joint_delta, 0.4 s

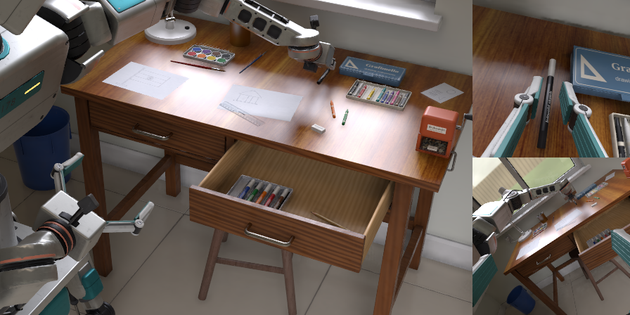R joints 48 28 -6 122 -95 89 -38, 499 -96 1007, -4 100 -7, 91 1 -41, 144. L joints 126 70 -134 65 -154 80 81, 570 922 793, 1 81 -59, 100 -1 0, 26. Torso joints 145. Camera 1147 -1016 1823, -33 75 -57, 91 42 2

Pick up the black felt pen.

L469487504496504499532500
